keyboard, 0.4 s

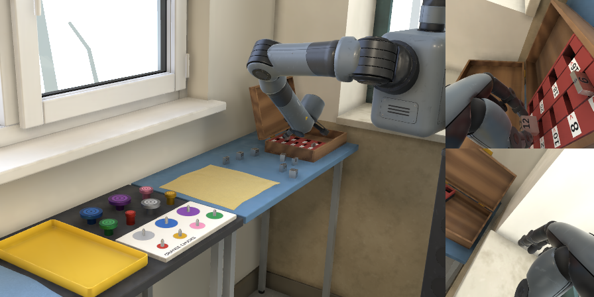R 643 354 2049, 0 100 0, -74 0 67, 96, tips 17 -13 122, 29 106 123, 6 107 125, -18 107 121. L 243 544 1929, -49 77 40, -33 26 -91, 8, tips 17 -30 123, 25 -63 125, 6 -45 63, -14 -43 56. Base. Camera 618, 1 30 95, 100 -3 0

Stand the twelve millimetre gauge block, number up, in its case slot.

L> d1 f2 k1 e1 x8
